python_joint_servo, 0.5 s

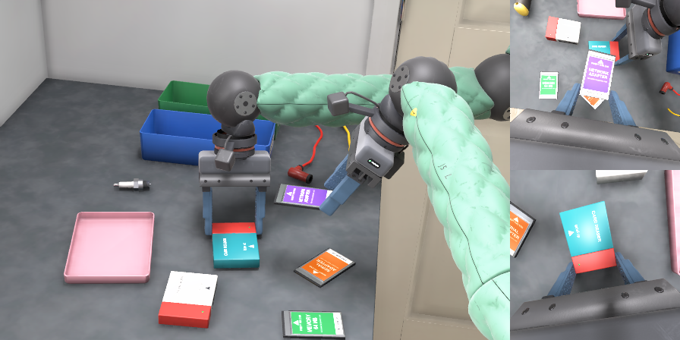R joints 33 5 -39 76 38 -94 109, 784 78 818, -9 25 -96, 94 34 0, 70. L joints 27 38 -56 125 16 -92 67, 625 122 939, 50 4 -87, 9 -100 1, 53. Torso joints 872. Camera 491 1126 1570, 21 -83 -51, -96 -27 4
right.servo_j([0.571, 0.082, -0.688, 1.324, 0.664, -1.639, 1.900])
right.gripper.move(0.070)
left.servo_j([0.471, 0.665, -0.986, 2.180, 0.275, -1.607, 1.178])
left.gripper.move(0.053)
torso.move(0.872)

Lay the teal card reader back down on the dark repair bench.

right.servo_j([0.570, 0.081, -0.691, 1.318, 0.658, -1.630, 1.896])
right.gripper.move(0.092)
left.servo_j([0.471, 0.665, -0.986, 2.179, 0.275, -1.606, 1.177])
left.gripper.move(0.043)
